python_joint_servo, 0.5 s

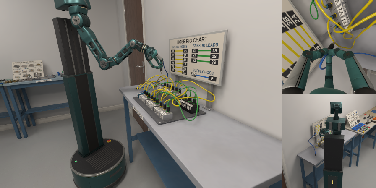R joints -27 21 104 -5 -61 -141, 564 292 1101, 30 52 -80, -95 8 -30, 4, tips 0 -11 152, 6 3 150, -11 6 151. Torso joints 809. Base. Camera 1156 -603 1230, -63 71 -30, 76 65 -6
arm.servo_j([-0.473, 0.374, 1.822, -0.085, -1.058, -2.453])
arm.gripper.move(0.004)
arm.move_thumb(0.000, -0.011, 0.152)
arm.move_index(0.006, 0.003, 0.150)
arm.move_middle(-0.011, 0.006, 0.151)
torso.move(0.809)
base.move(0.000, 0.000, 0.000)

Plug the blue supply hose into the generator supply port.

arm.servo_j([-0.408, 0.357, 1.686, 0.103, -0.948, -2.546])
arm.gripper.move(0.000)
arm.move_thumb(0.000, -0.008, 0.150)
arm.move_index(0.005, 0.003, 0.148)
arm.move_middle(-0.005, 0.003, 0.148)
